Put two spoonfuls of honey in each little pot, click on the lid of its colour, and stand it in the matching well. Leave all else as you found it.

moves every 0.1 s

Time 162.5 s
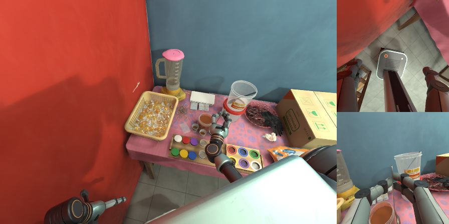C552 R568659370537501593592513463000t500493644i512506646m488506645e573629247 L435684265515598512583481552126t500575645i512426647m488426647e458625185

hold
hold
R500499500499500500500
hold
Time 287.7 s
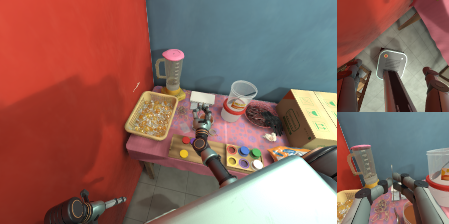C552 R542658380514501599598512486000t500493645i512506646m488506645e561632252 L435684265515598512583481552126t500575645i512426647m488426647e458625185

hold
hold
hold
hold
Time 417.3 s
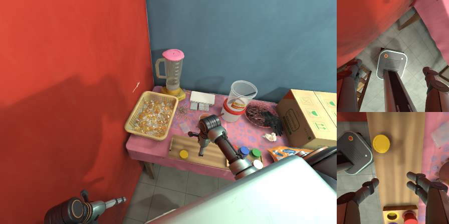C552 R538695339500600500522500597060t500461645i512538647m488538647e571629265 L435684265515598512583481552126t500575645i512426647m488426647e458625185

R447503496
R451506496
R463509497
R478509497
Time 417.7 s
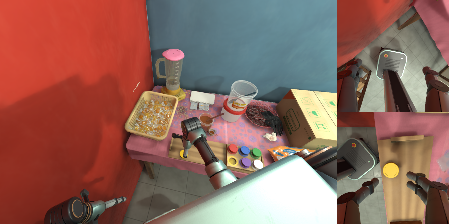C552 R521698338500600500522500598060t500461645i512538647m488538647e551632264 L435684265515598512583481552126t500575645i512426647m488426647e459625185

R491505499
R498502499
R501500499
hold
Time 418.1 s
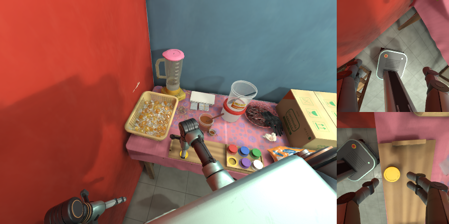C552 R519699337500600500522500598060t500461645i512538647m488538647e548632264 L435684265515598512583481552126t500575645i512426647m488426647e458625185

hold
hold
R501500499
R502500499
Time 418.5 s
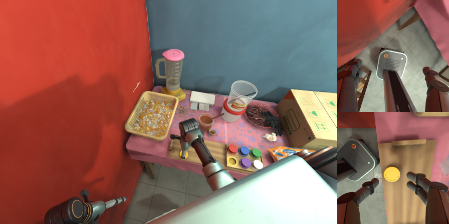C552 R519699337500600500522500598060t500461645i512538647m488538647e548632264 L435684265515598512583481552126t500575645i512426647m488426647e458625185

hold
hold
hold
R501505497
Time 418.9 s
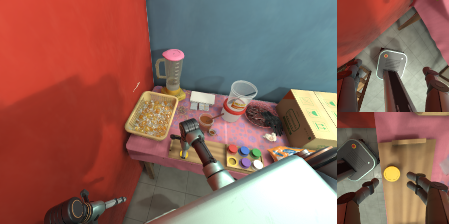C552 R519699337500600500522500598060t500461645i512538647m488538647e549632264 L435684265515598512583481552126t500575645i512426647m488426647e458625185

R501512496
R501518496
R501520497
R501517498
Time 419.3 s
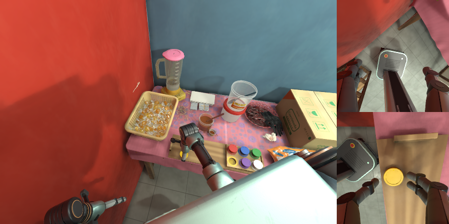C552 R520707336500600500522500598060t500461645i512538647m488538647e548632264 L435684265515598512583481552126t500575645i512426647m488426647e458625185

R500513499t500504501i500496500m500496500
R500508499t500505501i500495500m500495500
R500503499t500505500i500495500m500495500
Rt500505500i500495500m500495500
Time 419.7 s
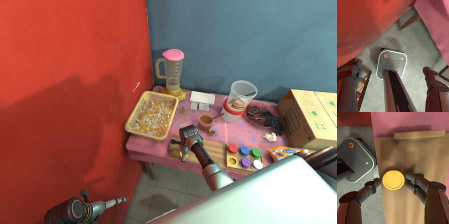C552 R520710336500600500522500598051t500466646i512534647m488534647e548632264 L435684265515598512583481552126t500575645i512426647m488426647e458625185

Rt500506500i500495500m500495500
Rt500505500i500495500m500495500
Rt500505500i500495500m500495500
Rt500500499i500499500m500495500
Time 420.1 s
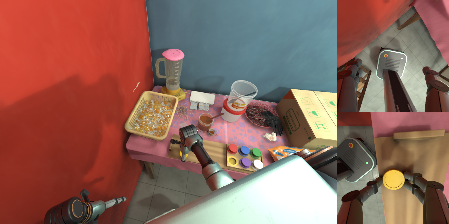C552 R520710336500600500522500598044t500470646i512532647m488531647e548632264 L435684265515598512583481552126t500575645i512426647m488426647e458625185

Rt500507498i500495499m500495499
Rt500518495i500486497m500487497
Rt500528490i500479494m500480494
Rt500529488i500477493m500478493
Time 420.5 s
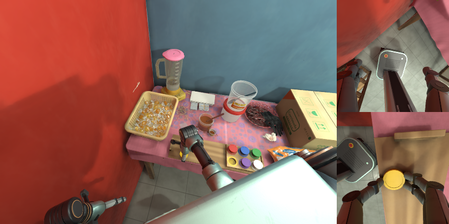C552 R520710336500600500522500598040t500473645i512531646m488529646e548632264 L435684265515598512583481552126t500575645i512426647m488426647e458625185

Rt500529488i500475493m500477493
R500499499
R500493499t500528489
R500483499
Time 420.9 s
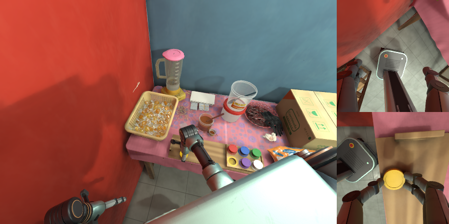C552 R520708336500600500522500598040t500473645i512531647m488529646e548632264 L435684265515598512583481552126t500575645i512426647m488426647e458625185

R501468501500499500500
R504459502500496500500
R512467507500486500500
R520482512500474500500
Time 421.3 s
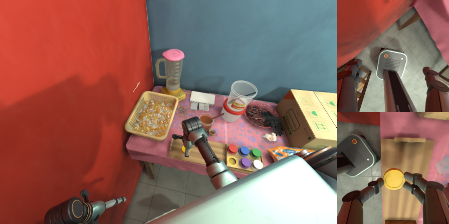C552 R523695338500600500509500600040t500473645i512531647m488529646e552632264 L435684265515598512583481552126t500575645i512426647m488426647e459625185

R526493518500466500500
R531498521500461500500
R532501521499460500500
R532500520500459500500
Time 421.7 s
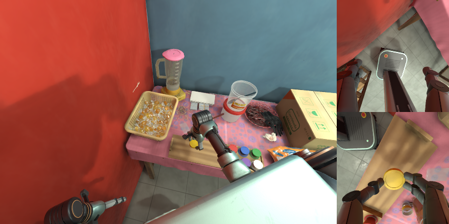C552 R535695347500600500455500589040t500473645i512531647m488529646e562630271 L435684265515598512583481552126t500575645i512426647m488426647e458625185

R531499520500458500500
R532499520500458500500
R532499521501458500500
R532499520501459500500
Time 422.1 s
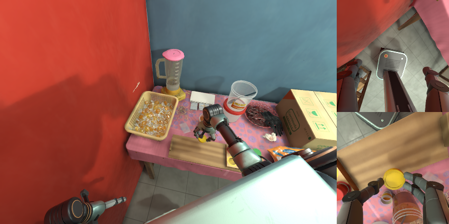C552 R549695355500600500412500548040t500473645i512531647m488529646e571626279 L435684265515598512583481552126t500575645i512426647m488426647e458625185

R530499520500459500500
R531499520500459500500
R530499519501460500500
R529499518501462499500
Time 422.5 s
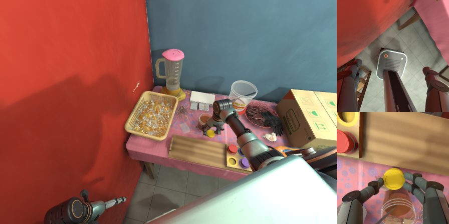C552 R562695364500600500400500491040t500473645i512531647m488529646e577621287 L435684265515598512583481552126t500575645i512426647m488426647e458625185

R524499516500468499500
R518500514500474500500
R508502513500484500500
R499503512500492500500
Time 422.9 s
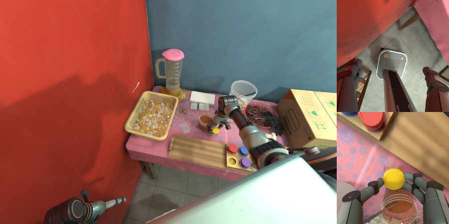C552 R568696371500600499408499460040t500473645i512531647m488529646e577618293 L435684265515598512583481552126t500575645i512426647m488426647e458625185

R495501508
hold
R500499499501500499500
R500499498
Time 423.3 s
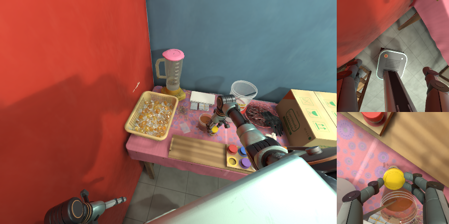C552 R567696372500600500409500459040t500473645i512531647m488529646e575618296 L435684265515598512583481552126t500575645i512426647m488426647e458625185

hold
hold
hold
hold
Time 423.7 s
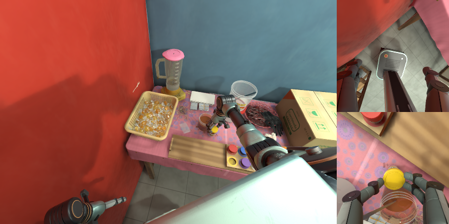C552 R567696372500600500409500459040t500473645i512531647m488529646e575618295 L435684265515598512583481552126t500575645i512426647m488426647e458625185

hold
hold
R500498499
hold
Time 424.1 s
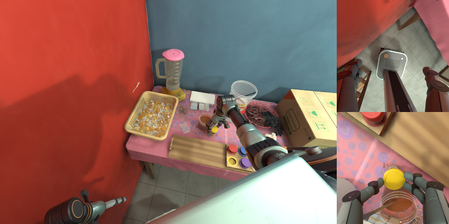C552 R567696372500600500409500459040t500473645i512531647m488529646e575618295 L435684265515598512583481552126t500575645i512426647m488426647e458625185

hold
hold
R499502501
R500505502
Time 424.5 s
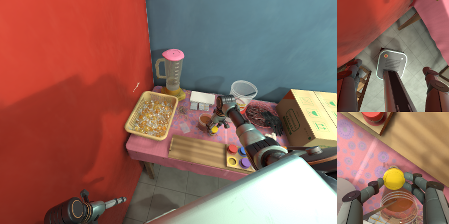C552 R567697373500600500409500459040t500473645i512531647m488529646e574618296 L435684265515598512583481552126t500575645i512426647m488426647e458625185

R500507502
R499506501
R499507499
R500508498
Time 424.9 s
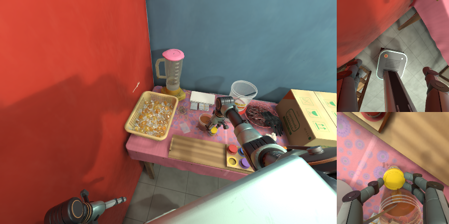C552 R567701373500600500409500459040t500473645i512531647m488529646e572617297 L435684265515598512583481552126t500575645i512426647m488426647e458625184

R500507499
R499506499
R499505499
R500504499
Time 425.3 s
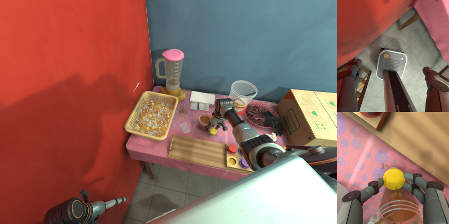C552 R567704373500600500409500459040t500473645i512531647m488529646e571617298 L435684265515598512583481552126t500575645i512426647m488426647e458625185

R500502499
hold
hold
hold
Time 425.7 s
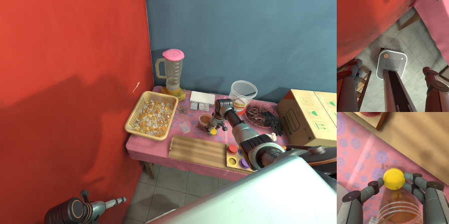C552 R567704373500600500409500459040t500473645i512531647m488529646e570617299 L435684265515598512583481552126t500575645i512426647m488426647e458625185

hold
hold
R500502499
R500504499
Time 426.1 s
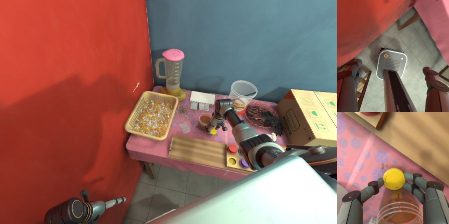C552 R567705373500600500409500459040t500473645i512531646m488529646e570617299 L435684265515598512583481552126t500575645i512426647m488426647e458625185

R500506499
R500508498
R500510498
R500511498
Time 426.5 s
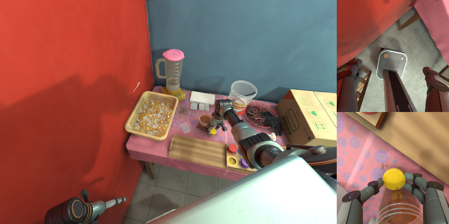C552 R567705375500600501409501459040t500473645i512531646m488528646e570617301 L435684265515598513583481552126t500575645i512426647m488426647e459625186

hold
R500509498499500500500
hold
hold
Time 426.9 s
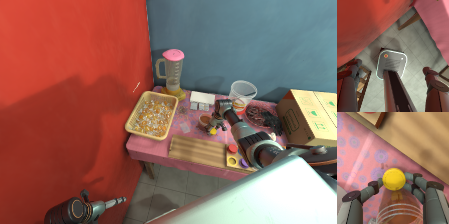C552 R567706375500600500409500459039t500473645i512531646m488528646e569616302 L435684265515598513583481552126t500575645i512426647m488426647e459625186

hold
hold
hold
R501501496
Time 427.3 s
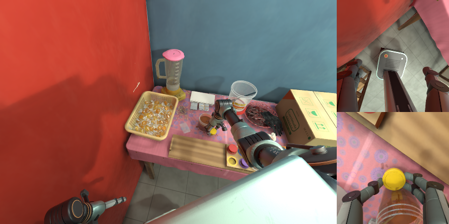C552 R567706375500600500409500459039t500473645i512531646m488528646e569616302 L435684265515598513583481552126t500575645i512426647m488426647e459625186

R501492495
R502476495
R503461495500501500500
R505461489500508500500
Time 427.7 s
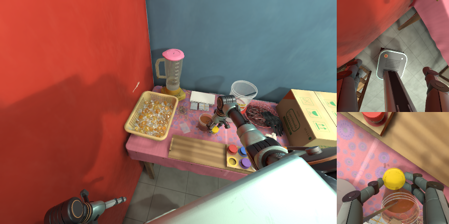C552 R568695371500600500408500460039t500473645i512531647m488528646e575618295 L435684264515598512583481552126t500575645i512426647m488426647e458625184

R506471483500516500500
R508484479500525500500
R509494476500533500500
R510499474500537501500
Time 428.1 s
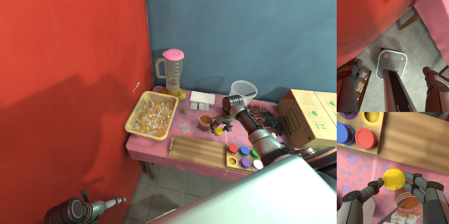C552 R571690364501600500400501492039t500473645i512531647m488528646e585617287 L435684265515598512583481552126t500575645i512426647m488426647e458625185

R510499472500538501500
R511499472500538500500
R511499472500539500500
R510499473500538500500
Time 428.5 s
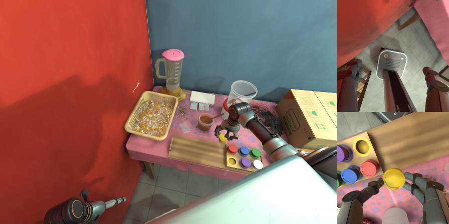C552 R576690352500600500414500552039t500473645i512531647m488528646e596615278 L435684265515598512583481552126t500575645i512426647m488426647e458625185

R510499473500537500500
R510500473500538500500
R510500473500538501500
R510499472500538501500
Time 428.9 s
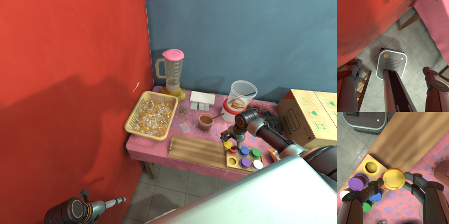C552 R581690341500600500454500589039t500473645i512531647m488528646e606608270 L435684265515598512583481552126t500575645i512426647m488426647e458625185

R511499472500539500500
R510499473500538500500
R510500474500537500500
R509502476499531500500
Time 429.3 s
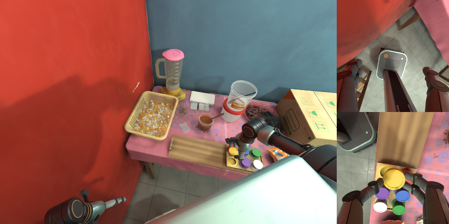C552 R584690331500600500499500600039t500473645i512531647m488528646e615598266 L435684265515598512583481552126t500575645i512426647m488426647e458625185

R507506480499524500500
R505511486500514500500
R503513491
R501509495
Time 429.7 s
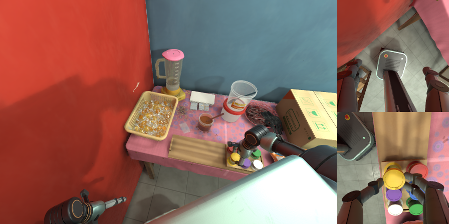C552 R587695325500600500522500598039t500473645i512531647m488528646e616597263 L435684265515598512583481552126t500575645i512426647m488426647e458625185

hold
hold
hold
hold
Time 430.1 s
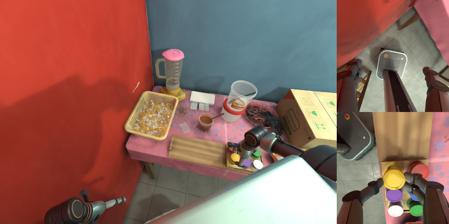C552 R587695325500600500522500598039t500473645i512531647m488528646e616598262 L435684265515598512583481552126t500575645i512426647m488426647e458625185

R499502499
R498506498
R499508498
R500507499
